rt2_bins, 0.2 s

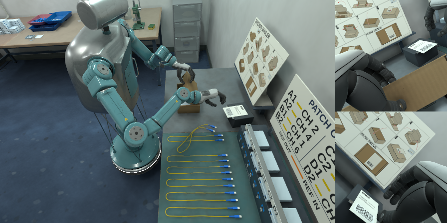R 617 -193 959, 55 10 -83, 82 14 56, 22, tips 15 29 124, 21 65 125, 4 65 126. L 467 0 956, 22 -34 -91, -97 -1 -23, 26, tips 16 -27 123, 21 -66 124, 4 -69 124. Base. Camera 416 -858 1621, -7 68 -73, 100 2 -7

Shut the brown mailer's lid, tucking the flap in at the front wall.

0 128 128 128 128 128 128 197 128 128 128 128 128 128 128 128 128 119 129 117 128 106 130 242 128 131 129 128 128 128 128 129 128 128 128 128
